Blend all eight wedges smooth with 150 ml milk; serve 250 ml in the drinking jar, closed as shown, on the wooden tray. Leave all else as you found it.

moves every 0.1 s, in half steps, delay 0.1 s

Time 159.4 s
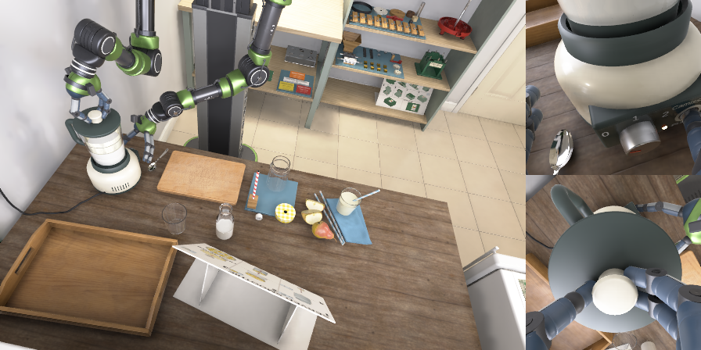C551 R394683434500600500563501578023t500479645i512518645m488520645e414684513 L406743451469550419414522546126t500575645i512426646m488426646e514689525

hold
hold
hold
hold
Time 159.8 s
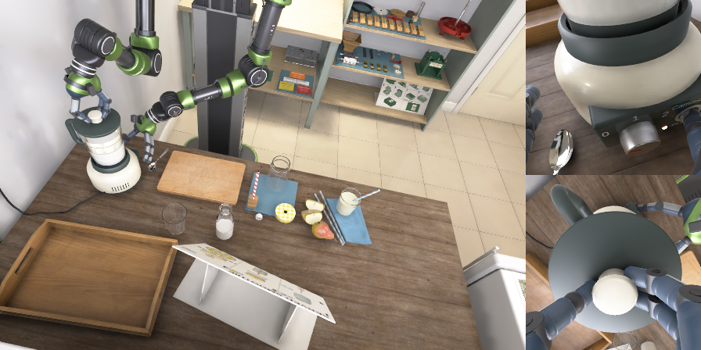C551 R394683434500600500563501578023t500479645i512518645m488520645e414684513 L406743451469550419414522546126t500575645i512426646m488426646e514689525

hold
hold
hold
hold
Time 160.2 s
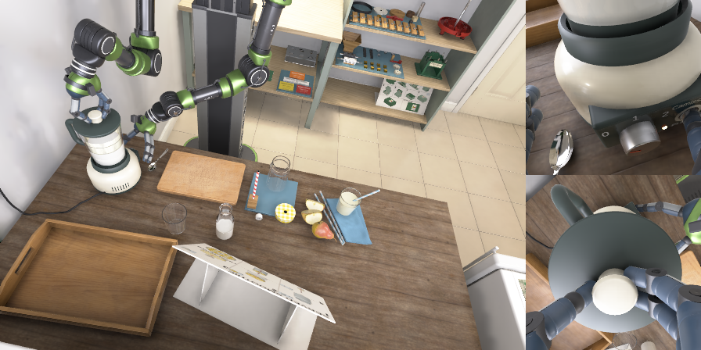C551 R394683434500600500563501578023t500479645i512518645m488520645e414684513 L406743451469550419414522546126t500575645i512426646m488426646e514689525

hold
hold
Rt500531485m500472486
hold
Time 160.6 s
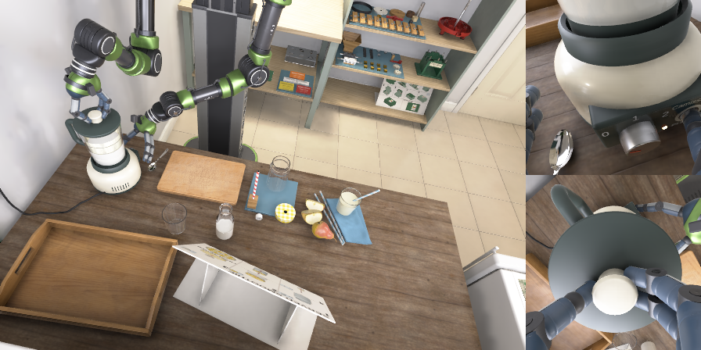C551 R394683434500600500563501578023t500479645i512518645m488520645e414684513 L406743451469550419414522546126t500575645i512426646m488426646e514689525

Lt500495502
hold
hold
hold
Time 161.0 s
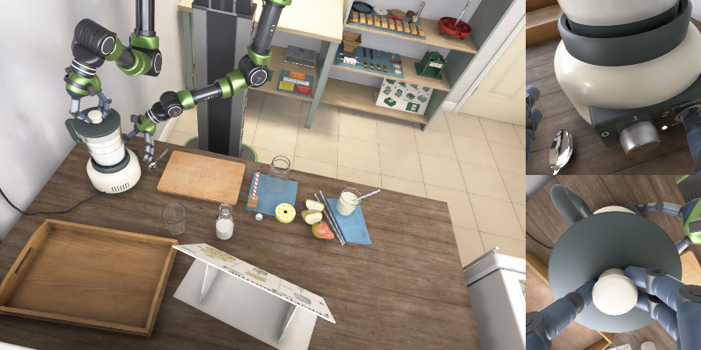C551 R394683434500600500563501578023t500479644i512518645m488520645e414684513 L406743451469550419414522546126t500575645i512426646m488426646e514689525

hold
hold
hold
hold
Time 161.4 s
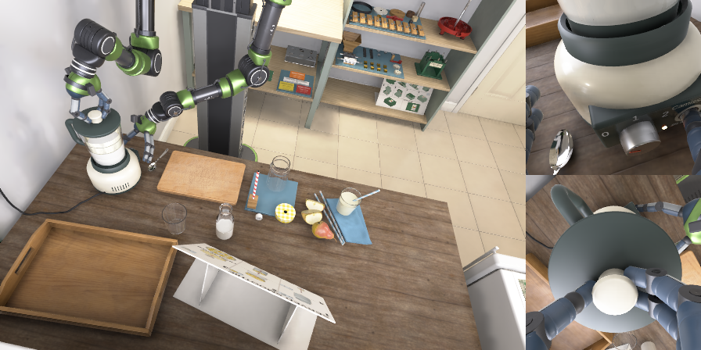C551 R394683434500600500563501578023t500479644i512518645m488520645e414684513 L406743451469550419414522546126t500575645i512426646m488426646e514689525

hold
hold
Lt500496502
hold
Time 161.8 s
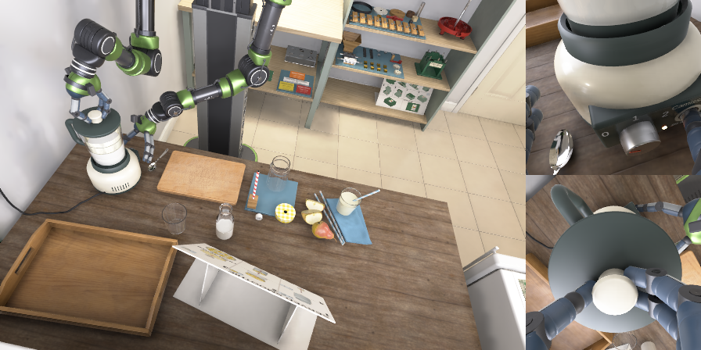C551 R394683434500600500563501578023t500479644i512518645m488520645e414684513 L406743451469550419414522546126t500575646i512426646m488426646e514689525

hold
hold
hold
hold
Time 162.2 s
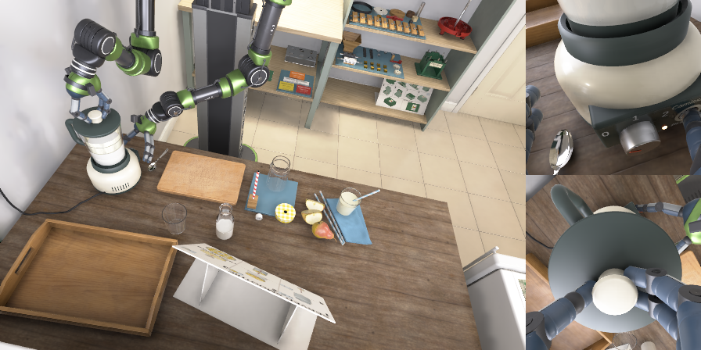C551 R394683434500600500563501578023t500479644i512518645m488520645e414684513 L406743451469550419414522546126t500575646i512426646m488426646e514689525

hold
hold
hold
hold
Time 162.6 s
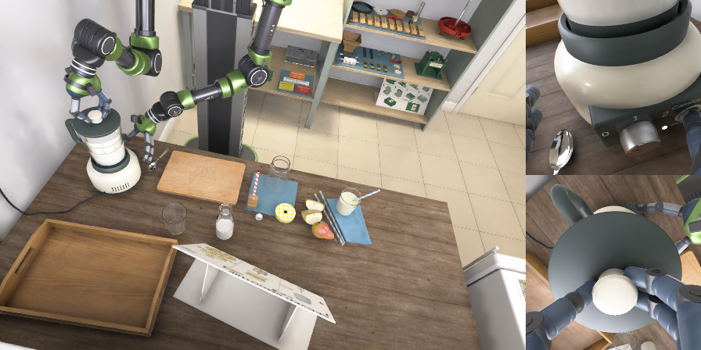C551 R394683434500600500563501578023t500479644i512518645m488520645e414684513 L406743451469550419414522546126t500575646i512426646m488426646e514689525

hold
hold
hold
hold
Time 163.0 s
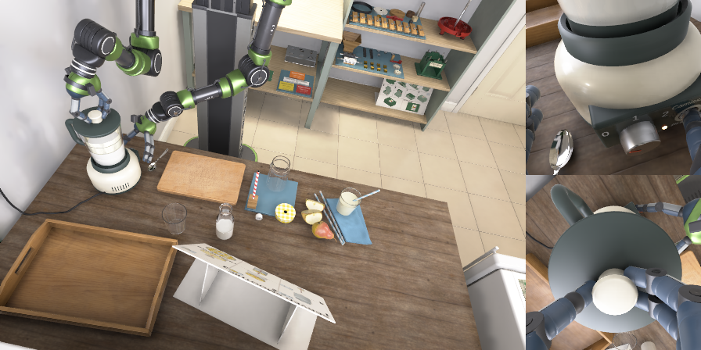C551 R394683434500600500563501578023t500479644i512518645m488520645e414684513 L406743451469550419414522546126t500575646i512426646m488426646e514689525

hold
hold
hold
hold
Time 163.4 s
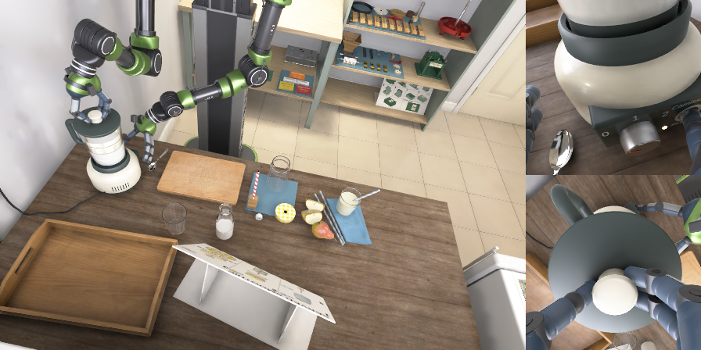C551 R394683434500600500563501578023t500479644i512518645m488520645e414684513 L406743451469550419414522546126t500575646i512426646m488426646e514689525

hold
Lt500496501
hold
hold
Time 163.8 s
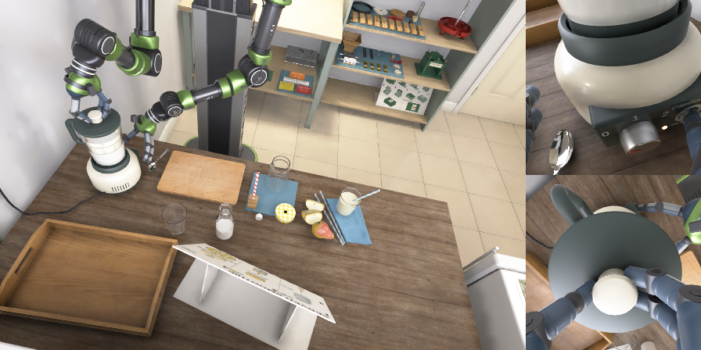C551 R394683434500600500563501578023t500479644i512518645m488520645e414684513 L406743451469550419414522546126t500575645i512426646m488426646e514689525

hold
hold
hold
hold
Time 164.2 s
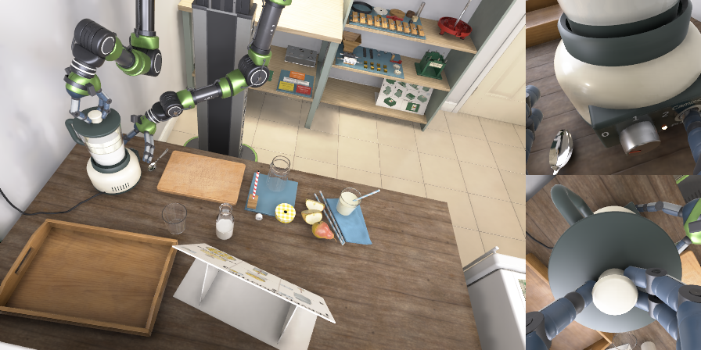C551 R394683434500600500563501578023t500479644i512518645m488520645e414684513 L406743451469550419414522546126t500575645i512426646m488426646e514689525

hold
hold
hold
hold
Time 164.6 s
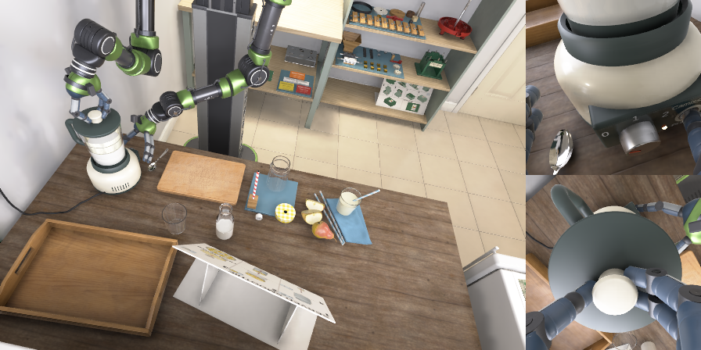C551 R394683434500600500563501578023t500479644i512518645m488520645e414684513 L406743451470550419414522546126t500575645i512426646m488426646e514689525

hold
hold
Lt500496502
hold
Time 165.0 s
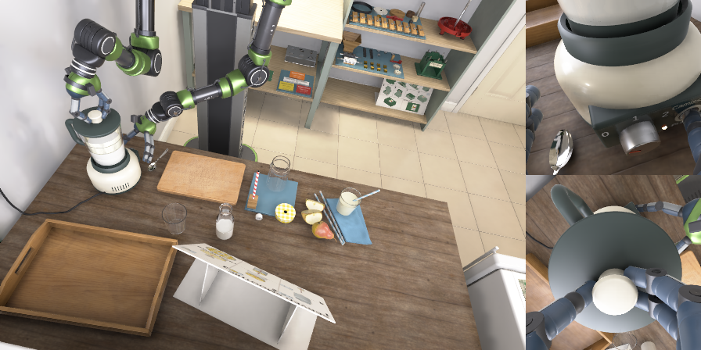C551 R394683434500600500563501578023t500479644i512518645m488520645e414684513 L406743451470550419414522546126t500575645i512426646m488426646e514689525

hold
hold
hold
hold
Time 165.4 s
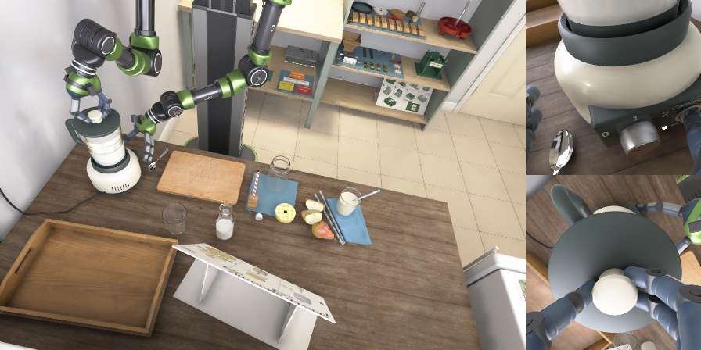C551 R394683434500600500563501578023t500479644i512518645m488520645e414684513 L406743451469550419414522546126t500575645i512426646m488426646e514689525

hold
hold
hold
hold
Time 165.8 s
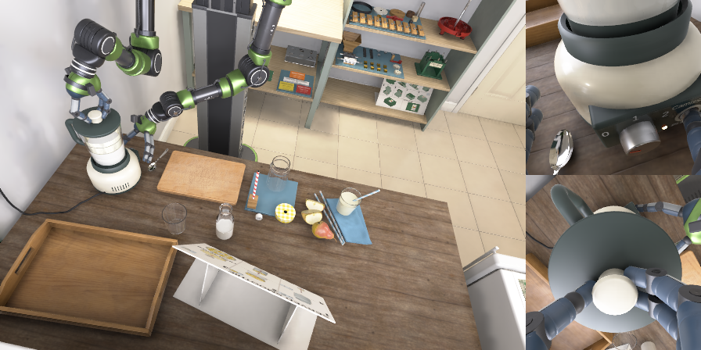C551 R394683434500600500563501578023t500479644i512518645m488520645e414684513 L406743451469550419414522546126t500575645i512426646m488426646e514689525

hold
Lt500495502
hold
hold
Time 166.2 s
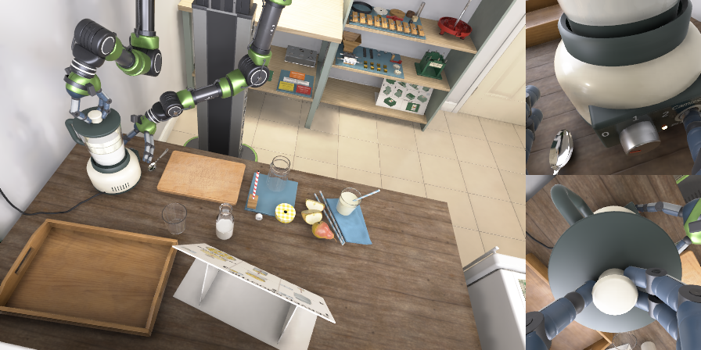C551 R394683434500600500563501578023t500479644i512518645m488520645e414684513 L406743451469550419414522546126t500575646i512426646m488426646e514689525

hold
hold
hold
hold
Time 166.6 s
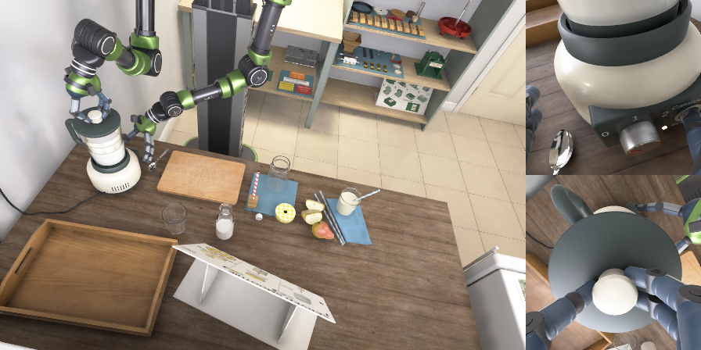C551 R394683434500600500563501578023t500479644i512518645m488520645e414684513 L406743451469550419414522546126t500575646i512426646m488426646e514689525

hold
hold
hold
hold
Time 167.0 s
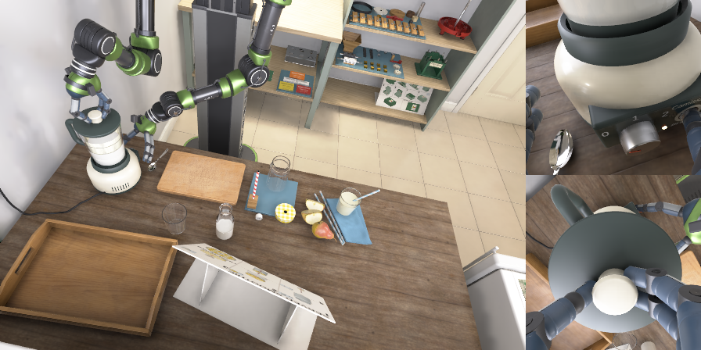C551 R394683434500600500563501578023t500479644i512518645m488520645e414684513 L406743451469550419414522546126t500575646i512426646m488426646e514689525

Lt500496502
hold
hold
Ri500475489m500473487
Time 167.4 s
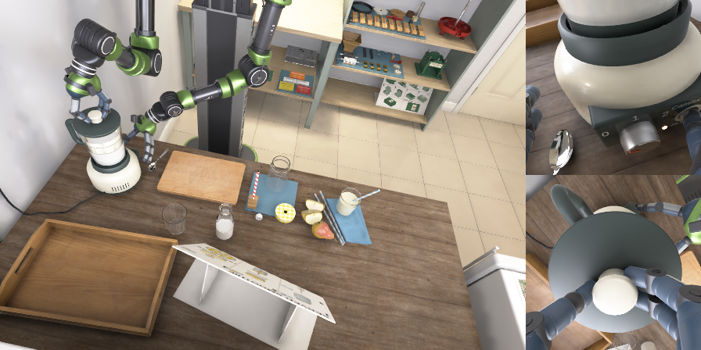C551 R394683434500600500563501578023t500479644i512518645m488520645e414684513 L406743451469550419414522546126t500575646i512426646m488426646e514689525

hold
hold
hold
hold
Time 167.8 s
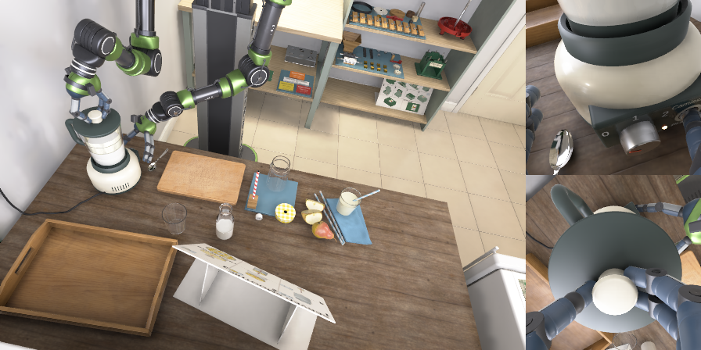C551 R394683434500600500563501578023t500479644i512518645m488520645e414684513 L406743451469550419414522546126t500575646i512426646m488426646e514689525

hold
Lt500496501
hold
hold
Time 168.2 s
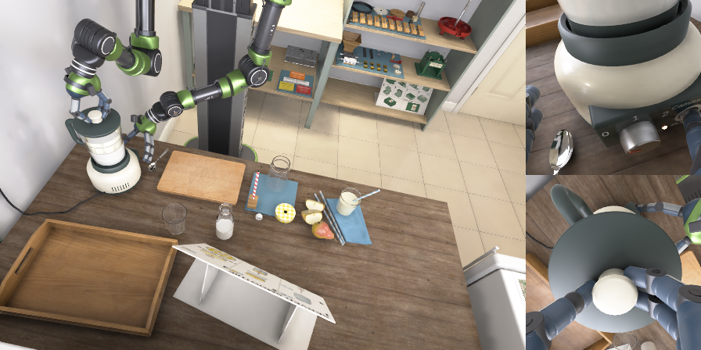C551 R394683434500600500563501578023t500479644i512518645m488520645e414684513 L406743451469550419414522546126t500575646i512426646m488426646e514689525

hold
hold
hold
hold
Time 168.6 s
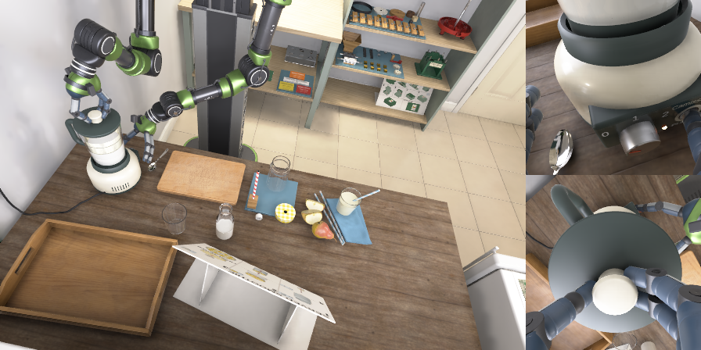C551 R394683434500600500563501578023t500479644i512518645m488520645e414684513 L406743451469550419414522546126t500575645i512426646m488426646e514689525

hold
hold
hold
hold
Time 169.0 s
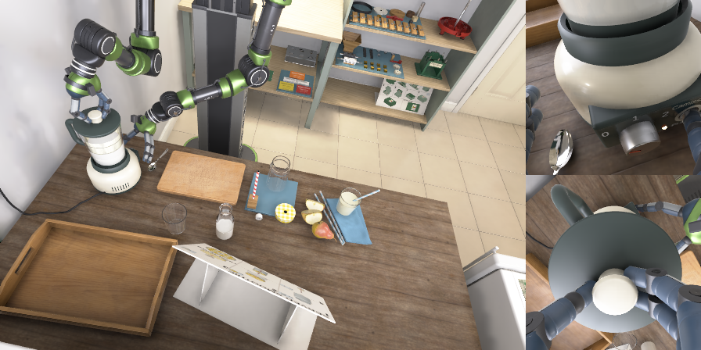C551 R394683434500600500563501578023t500479644i512518645m488520645e414684513 L406743451469550419414522546126t500575645i512426646m488426646e514689525

hold
hold
hold
Lt500496502
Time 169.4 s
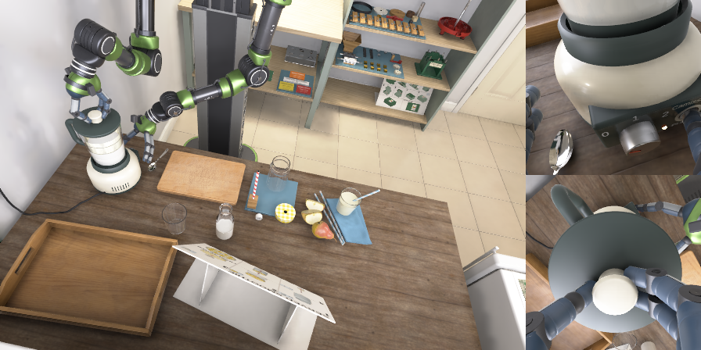C551 R394683434500600500563501578023t500479644i512518645m488520645e414684513 L406743451469550419414522546126t500575645i512426646m488426646e514689525

hold
hold
hold
hold
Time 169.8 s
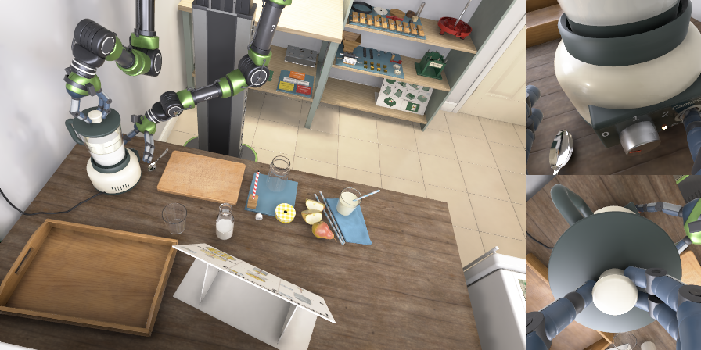C551 R394683434500600500563501578023t500479644i512518645m488520645e414684513 L406743451469550419414522546126t500575646i512426646m488426646e514689525

hold
hold
hold
hold
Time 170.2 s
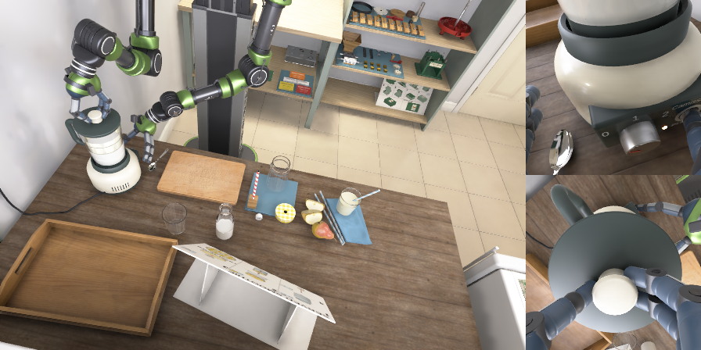C551 R394683434500600500563501578023t500479644i512518645m488520645e414684513 L406743451469550419414522546126t500575646i512426646m488426646e514689525

hold
hold
hold
hold
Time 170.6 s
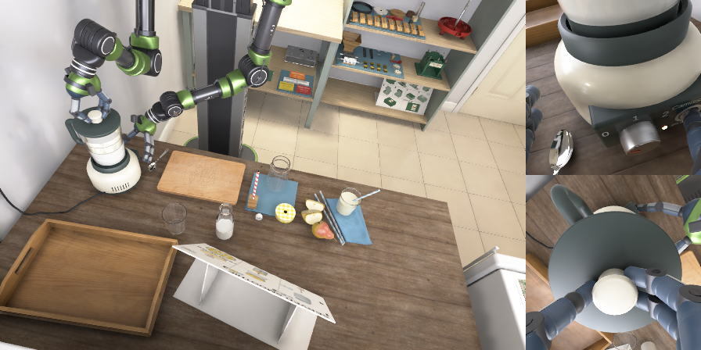C551 R394683434500600500563501578023t500479644i512518645m488520645e414684513 L406743451469550419414522546126t500575646i512426646m488426646e514689525

hold
hold
hold
Lt500495502
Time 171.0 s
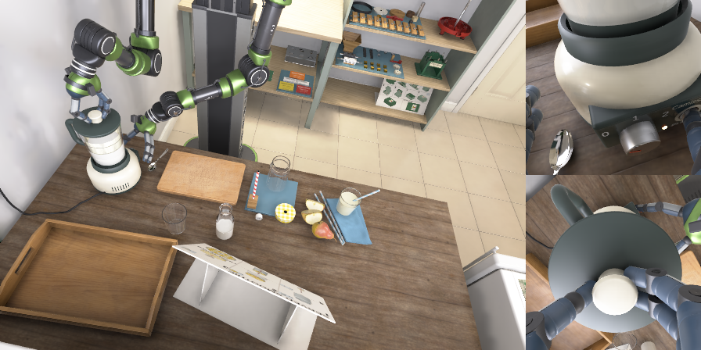C551 R394683434500600500563501578023t500479644i512518645m488520645e414684513 L406743451469550419414522546126t500575646i512426646m488426646e514689525

hold
hold
hold
hold
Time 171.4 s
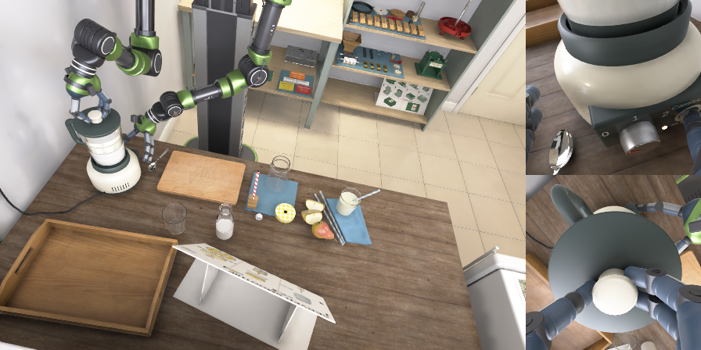C551 R394683434500600500563501578023t500479644i512518645m488520645e414684513 L406743451469550419414522546126t500575646i512426646m488426646e514689525

hold
hold
hold
hold
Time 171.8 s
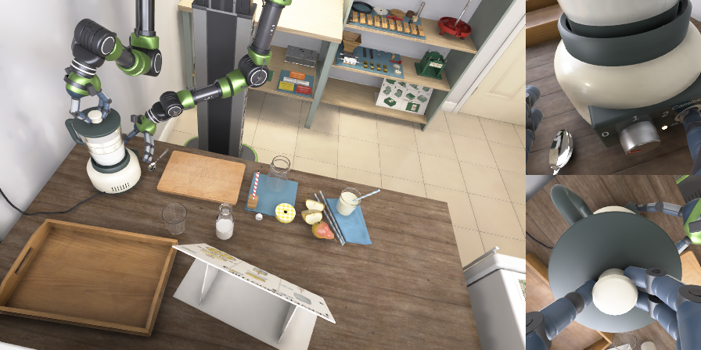C551 R394683434500600500563501578023t500479644i512518645m488520645e414684513 L406743451469550419414522546126t500575646i512426646m488426646e514689525

hold
hold
hold
hold
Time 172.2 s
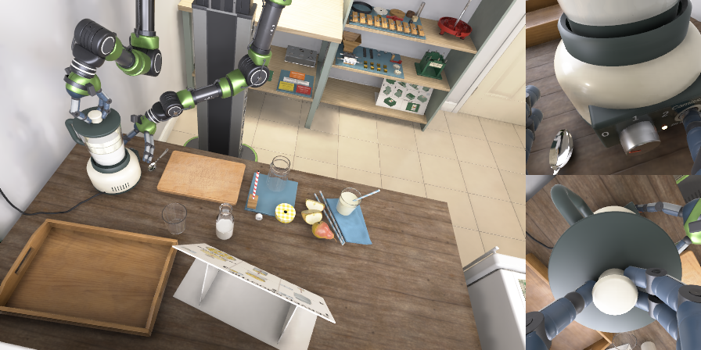C551 R394683434500600500563501578023t500479644i512518645m488520645e414684513 L406743451469550419414522546126t500575646i512426646m488426646e514689525

hold
hold
hold
hold
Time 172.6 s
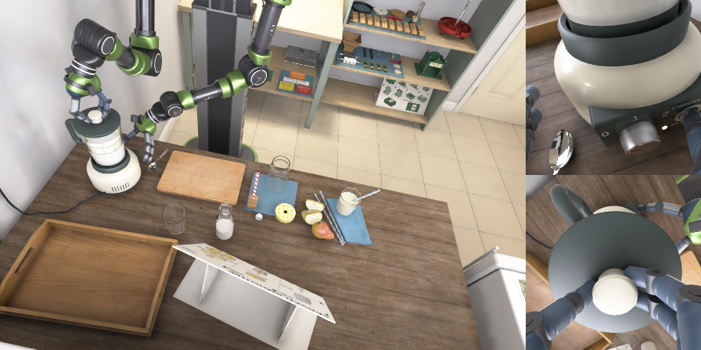C551 R394683434500600500563501578023t500479644i512518645m488520645e414684513 L406743451469550419414522546126t500575646i512426646m488426646e514689525

Lt500496501
hold
hold
Lt500496502
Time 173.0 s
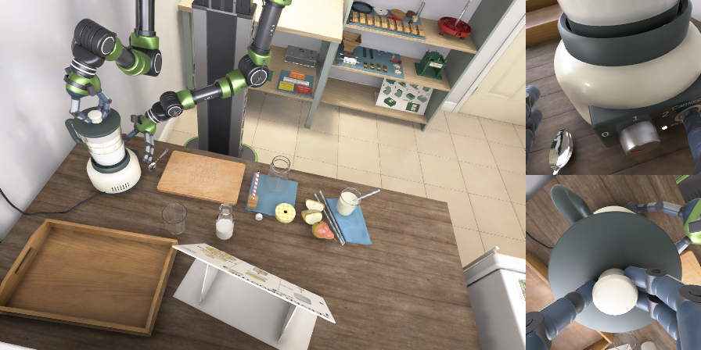C551 R394683434500600500563501578023t500479644i512518645m488520645e414684513 L406743451470550419414522546126t500575645i512426646m488426646e514689525

hold
hold
hold
L506498517
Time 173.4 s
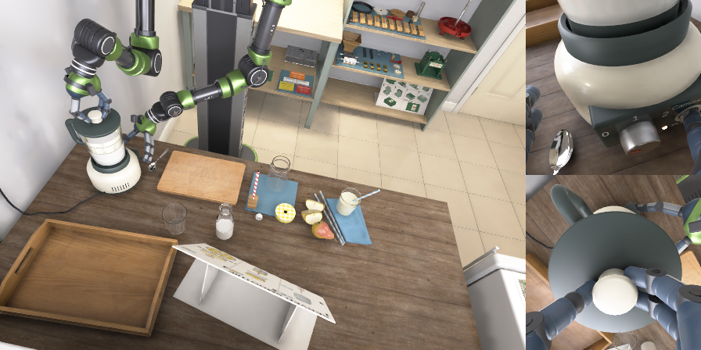C551 R394683434500600500563501578023t500479644i512518645m488520645e414684513 L406743451469550419414522546126t500575645i512426646m488426646e514689525

L511496539
L528488558494504502500
L542478564490512503500t500499500
L547462541490524503500t500503499
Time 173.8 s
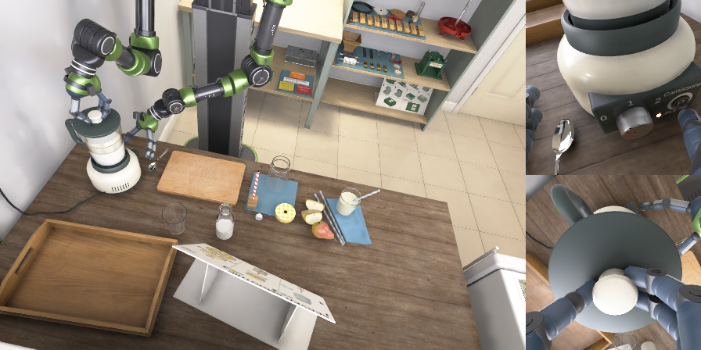C551 R394683434500600500563500578022t500479644i512518645m488520645e414684513 L409742458468549419415523547126t500571647i512426646m488426646e520690528

L541444510494534506500
L530428484496540508500t500503499
L520420470495546518500
L513416462493550530500
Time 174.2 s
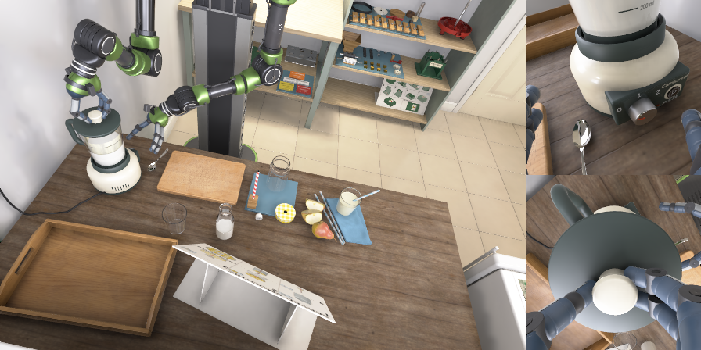C551 R394683434500600500563500578023t500479644i512518645m488520645e414684513 L415733458452545425424521562126t500575646i512426646m488426646e529691532

L505412456489554544500
L499410452483552558500
L487410447479544566500
L472418442480534568500
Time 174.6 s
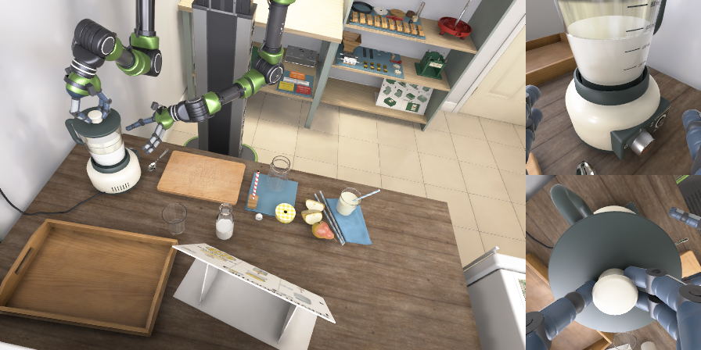C551 R394683434500600500563501578023t500479644i512518645m488520645e414684513 L414720451424526441441509580126t500575646i512426646m488426646e527691531

L454432437483524558500
L440454440490514539500
L431474445
L425488451
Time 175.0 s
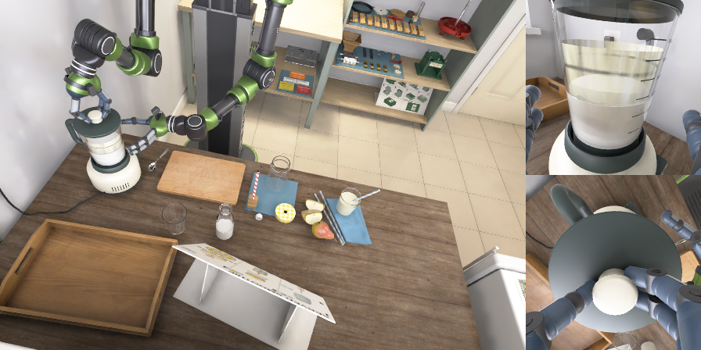C551 R394683434500600500563501578022t500479644i512518645m488520645e414684513 L406711442414501448448500586126t500575646i512426646m488426646e517689519

L427496457
L433498463
L449498473t500495500i500506500m500506500
L469498483500500500500
